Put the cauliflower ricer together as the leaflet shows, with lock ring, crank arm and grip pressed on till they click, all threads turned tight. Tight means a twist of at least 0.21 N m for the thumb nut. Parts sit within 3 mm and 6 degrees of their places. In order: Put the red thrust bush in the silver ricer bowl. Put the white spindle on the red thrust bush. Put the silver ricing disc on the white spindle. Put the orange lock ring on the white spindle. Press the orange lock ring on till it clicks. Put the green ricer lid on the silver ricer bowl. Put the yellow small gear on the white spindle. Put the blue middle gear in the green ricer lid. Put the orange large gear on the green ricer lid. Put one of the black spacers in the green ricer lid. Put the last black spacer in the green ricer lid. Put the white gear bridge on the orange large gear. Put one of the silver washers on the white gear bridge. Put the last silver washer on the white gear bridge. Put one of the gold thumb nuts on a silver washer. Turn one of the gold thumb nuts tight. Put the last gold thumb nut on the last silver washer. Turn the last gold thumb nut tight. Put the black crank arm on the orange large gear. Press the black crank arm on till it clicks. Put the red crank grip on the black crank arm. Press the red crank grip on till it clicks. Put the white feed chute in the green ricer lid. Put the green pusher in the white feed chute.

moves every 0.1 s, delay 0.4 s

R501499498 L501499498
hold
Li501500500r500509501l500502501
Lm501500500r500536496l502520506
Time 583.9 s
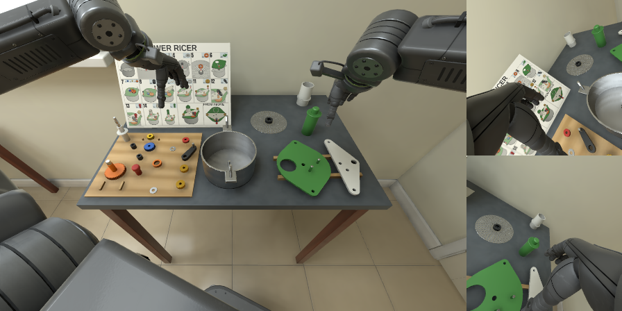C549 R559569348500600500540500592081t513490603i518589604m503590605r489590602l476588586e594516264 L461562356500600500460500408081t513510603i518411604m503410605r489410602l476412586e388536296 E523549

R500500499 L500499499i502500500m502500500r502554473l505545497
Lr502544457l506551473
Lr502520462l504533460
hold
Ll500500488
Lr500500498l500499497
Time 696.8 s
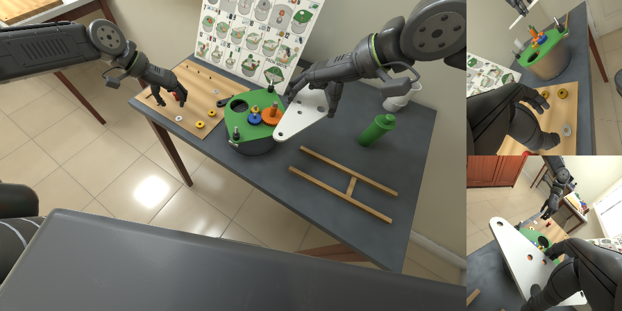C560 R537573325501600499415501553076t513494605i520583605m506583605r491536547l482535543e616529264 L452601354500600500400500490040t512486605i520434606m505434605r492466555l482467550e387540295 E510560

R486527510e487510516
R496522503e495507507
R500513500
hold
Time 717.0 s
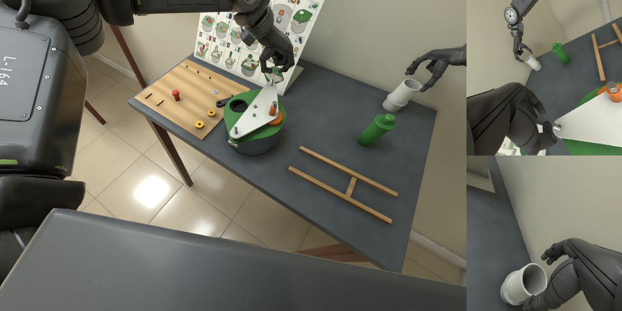C561 R636593369500600500498500600063t513502604i520577606m505577605r491533555l482533550e608545278 L525580361500600500400500491007t514475591i515446592m505464562r492466555l482467550e440527320 E510560

L489555539501494500500e526543506
L491561531501495500500e527545503
L493563522501495500500e526545501
L496556513e522539498
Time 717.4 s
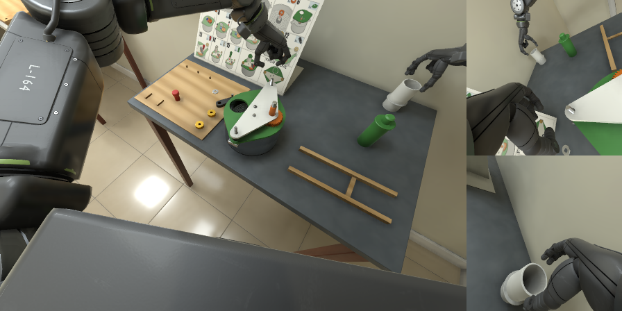C560 R636593369500600500498500600063t513502604i520577606m505577605r491533555l482533550e608545278 L524583371500600500401500489019t514482591i514439592m505464562r492466555l482467550e444532322 E510560

L497545506
L498528501
hold
L499505498
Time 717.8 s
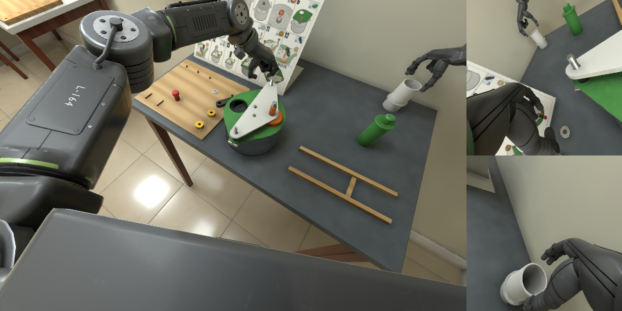C561 R636593369500600500498500600063t513502604i520577606m505577605r491533555l482533550e608545278 L521604382500600499401500483019t514483591i514438592m505464562r492466555l482467550e452545323 E510560

hold
hold
hold
hold
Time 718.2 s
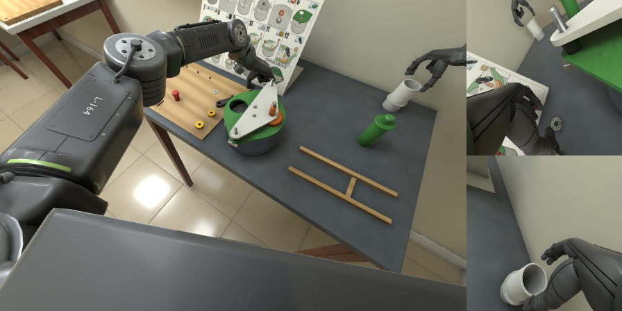C561 R636594369500600500498500600063t513502604i520577606m505577605r491533555l482533550e608545277 L521613384500600500402500482019t514483591i514438592m505464562r492466555l482467550e455553323 E510560

L498499498
L498505498500498500500
L498515499501494500500
L499522499501492500500
L499524499
L499520498
hold
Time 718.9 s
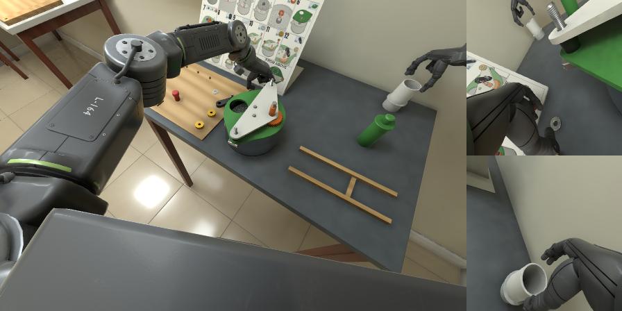C561 R636594369500600500498500600063t513502604i520577606m505577605r491533555l482533550e608546278 L521614384500600500402500481019t514483591i514438592m505464562r492466555l482467550e455553323 E510560

hold
L498503498
hold
Lt500501500
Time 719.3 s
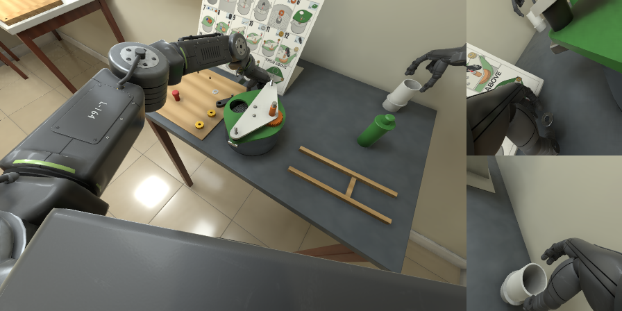C561 R636594369500600500498500600063t513502604i520577606m505577605r491533555l482533550e608546278 L521621384500600500403500475019t514483591i514438592m505464562r492466555l482467550e455557322 E510560

Lt500495500i500505501
Lt501495500i501510501
Li501507501
L498502498500500500500i500504501
Li500502501
